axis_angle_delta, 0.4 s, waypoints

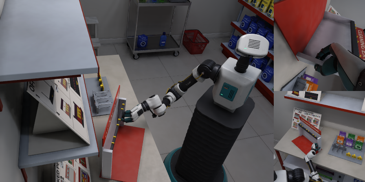R 501 -460 87, 36 -83 -42, 92 40 0, 11, tips 15 33 124, 24 59 125, 6 60 125, -10 40 64, -21 39 58. Base. Camera 1374 185 1226, -64 -41 -65, -61 79 10

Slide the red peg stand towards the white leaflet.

position: 1.1 -0.4 0.1; rotation: 0.04 -0.06 1.00 1.8; gripper: 0.0; thumb: 0.4 3.3 -1.6; index: -0.3 -1.8 -0.7; middle: -0.1 -1.7 -0.8; ring: 0.0 0.0 -0.3; little: 0.1 0.1 -0.4
base: 0.0 0.0 0.0
